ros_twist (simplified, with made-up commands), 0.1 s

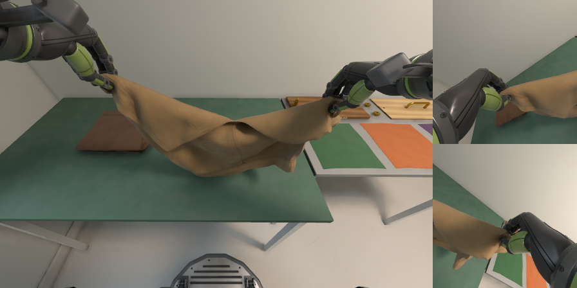R 409 -262 1092, 26 2 -97, 96 6 26, 3, tips 16 45 122, 21 64 125, 4 61 125, -13 57 122, -28 59 110. L 409 213 1152, 32 1 -95, -95 0 -32, 1, tips 18 -41 123, 22 -59 127, 4 -55 126, -13 -48 122, -28 -49 109. Base. Head 0 48. Camera 100 0 1312, 67 0 -74, 0 -100 0

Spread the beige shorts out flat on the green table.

right_twist: {linear: {x: 0.001, y: -0.003, z: -0.108}, angular: {x: -0.04, y: 0.19, z: 0.08}}
right_gripper: {position: 0.000}
right_thumb: {thumb_x: 0.000, thumb_y: 0.000, thumb_z: 0.000}
right_index: {index_x: 0.000, index_y: 0.000, index_z: 0.000}
right_middle: {middle_x: 0.000, middle_y: 0.000, middle_z: 0.000}
right_ring: {ring_x: 0.000, ring_y: 0.000, ring_z: 0.000}
right_little: {little_x: 0.000, little_y: 0.000, little_z: 0.000}
left_twist: {linear: {x: 0.002, y: 0.000, z: -0.087}, angular: {x: 0.01, y: 0.13, z: 0.00}}
left_gripper: {position: 0.000}
left_thumb: {thumb_x: 0.000, thumb_y: 0.000, thumb_z: 0.000}
left_index: {index_x: 0.000, index_y: 0.000, index_z: 0.000}
left_middle: {middle_x: 0.000, middle_y: 0.000, middle_z: 0.000}
left_ring: {ring_x: 0.000, ring_y: 0.000, ring_z: 0.000}
left_little: {little_x: 0.000, little_y: 0.000, little_z: 0.000}
cmd_vel: {linear: {x: 0.000, y: 0.000}, angular: {z: 0.00}}
head: {pan: 0.00, tilt: 0.00}
